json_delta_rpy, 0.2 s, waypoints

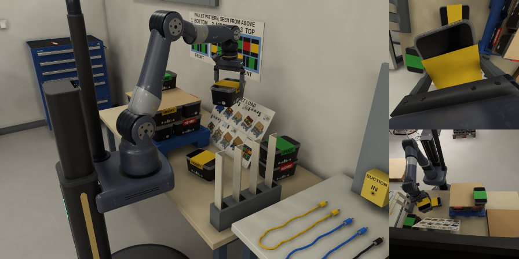R 538 120 397, 0 -1 -100, -50 87 -1, 109. Base. Camera -241 -1004 841, 42 79 -44, 88 -48 -2

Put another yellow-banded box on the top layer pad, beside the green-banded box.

{"arm": {"position": {"x": -33.5, "y": 52.3, "z": 10.2}, "rotation": {"roll": 0.3, "pitch": 0.4, "yaw": 7.5}, "grip": 0.84}, "base": {"forward": 0.1, "left": -0.2, "turn_left": 0.0}}
